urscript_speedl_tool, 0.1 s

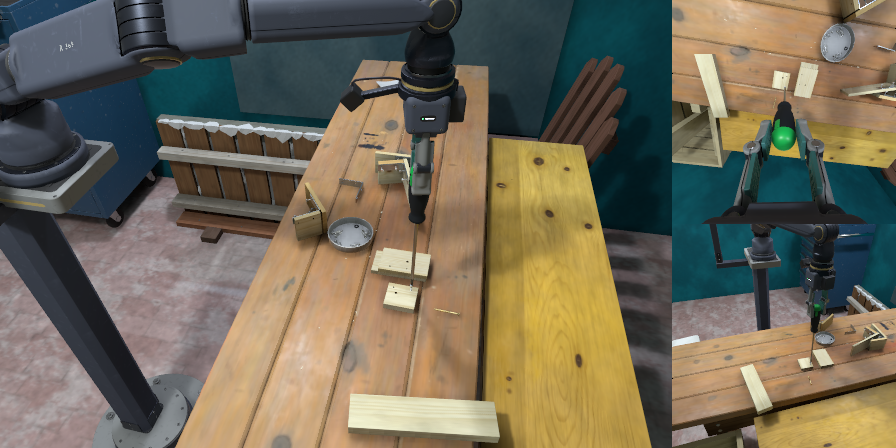R 99 411 558, 1 100 -1, 5 1 100, 30. Camera 668, -3 66 75, 100 5 0

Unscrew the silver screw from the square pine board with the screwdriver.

speedl(in_tool([0.000, 0.000, 0.000, -0.01, 0.00, -0.05]), a=5)
rq_move(255)
